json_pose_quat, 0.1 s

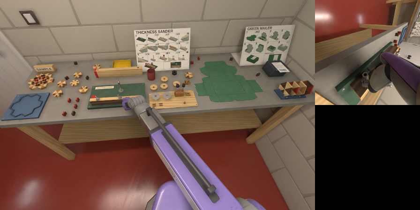R 518 534 45, 80 9 -59, -39 83 -39, 0, tips 14 32 122, 16 61 122, 7 33 79, -8 29 71, -17 31 63. Base. Camera 26 197 780, 57 20 -80, 33 -94 0
{"arm": {"position": [0.518, 0.534, 0.045], "rotation": [0.442, -0.274, 0.850, -0.089], "gripper": 0.000, "thumb": [0.014, 0.032, 0.122], "index": [0.016, 0.061, 0.122], "middle": [0.007, 0.033, 0.079], "ring": [-0.008, 0.029, 0.071], "little": [-0.017, 0.031, 0.063]}, "base": [0.000, 0.000, 0.000]}

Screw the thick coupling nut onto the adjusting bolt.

{"arm": {"position": [0.519, 0.532, 0.044], "rotation": [0.418, -0.203, 0.882, 0.070], "thumb": [0.016, 0.038, 0.120], "index": [0.017, 0.059, 0.121], "middle": [0.007, 0.033, 0.076], "ring": [-0.008, 0.029, 0.068], "little": [-0.017, 0.031, 0.062]}}
